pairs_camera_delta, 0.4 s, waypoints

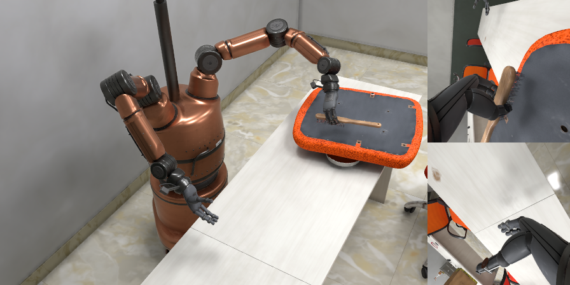R -8 224 1437, 83 27 -49, 9 80 59, 81, tips 12 -7 104, 18 86 105, 3 87 105, -10 87 102. L 476 -88 1767, 40 80 44, 42 -59 69, 17, tips 13 -22 105, 18 -52 105, 3 -51 105, -10 -54 102. Camera 1241, -7 -78 -62

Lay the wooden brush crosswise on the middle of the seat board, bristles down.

R: position x=+0 y=+0 z=+0 thumb thumb_x=+0 thumb_y=+0 thumb_z=+0 index index_x=+0 index_y=+0 index_z=+0 middle middle_x=+0 middle_y=+1 middle_z=+0 ring ring_x=+0 ring_y=+0 ring_z=+0 | L: position x=+63 y=-59 z=+74 rotation rx=+0.8 ry=+9.3 rz=+6.9 grip=-14 thumb thumb_x=-1 thumb_y=-21 thumb_z=-7 index index_x=-1 index_y=+12 index_z=-4 middle middle_x=+1 middle_y=+9 middle_z=-4 ring ring_x=+0 ring_y=+2 ring_z=-1
